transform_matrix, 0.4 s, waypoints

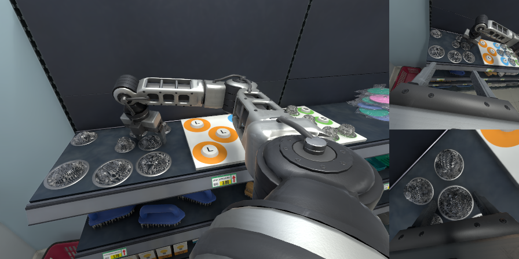R 465 -386 1035, 9 -30 -95, -96 -29 0, 87. L 373 -5 1247, 38 -73 -57, -84 -53 12, 83. Base. Head -58 33. Camera 87 -75 1373, 45 -71 -54, -85 -53 0
right matrix: 0.276 -0.957 0.090 0.465 -0.909 -0.290 -0.298 -0.386 0.311 0.000 -0.950 1.035; gripper: 0.087
left matrix: 0.386 -0.842 0.377 0.373 -0.433 -0.526 -0.732 -0.005 0.815 0.120 -0.568 1.247; gripper: 0.083
base: 0.000 0.000 0.000
head: -1.011 0.576

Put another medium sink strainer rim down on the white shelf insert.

right matrix: 0.278 -0.956 0.091 0.450 -0.909 -0.293 -0.297 -0.409 0.311 0.000 -0.950 1.079; gripper: 0.079
left matrix: 0.387 -0.842 0.376 0.374 -0.433 -0.526 -0.732 -0.005 0.814 0.120 -0.568 1.247
